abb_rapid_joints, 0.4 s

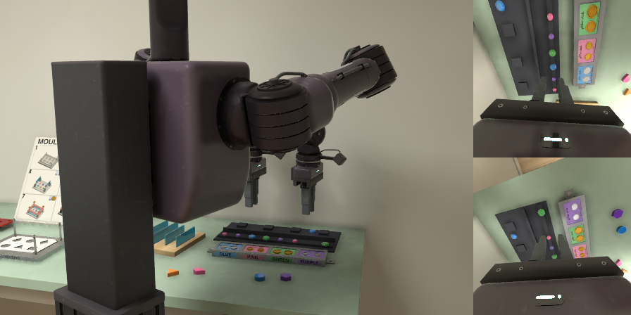R joints 105 9 -116 79 -70 19 60, 533 -33 120, 0 0 -100, -98 -17 0, 24. L joints 109 29 -119 96 -68 14 76, 503 134 120, 0 0 -100, -99 -17 0, 23. Torso joints 719. Base. Camera -607 -661 497, 78 60 -18, 60 -80 -1
T_ROB_R: MoveAbsJ [105.1,9.1,-116.0,78.6,-69.6,18.8,59.6], vmax, fine, tool0;
T_ROB_R: g_MoveTo 23.7;
T_ROB_L: MoveAbsJ [109.2,28.6,-119.2,96.2,-68.3,14.4,76.0], vmax, fine, tool0;
T_ROB_L: g_MoveTo 22.7;
Set_torso [718.9];
Set_base [0.0,0.0,0.0];

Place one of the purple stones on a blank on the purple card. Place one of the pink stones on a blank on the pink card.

T_ROB_R: MoveAbsJ [105.1,9.3,-116.0,78.7,-69.6,18.7,59.5], vmax, fine, tool0;
T_ROB_L: MoveAbsJ [109.1,28.4,-119.2,96.2,-68.3,14.3,76.2], vmax, fine, tool0;
Set_base [-3.8,1.6,8.1];
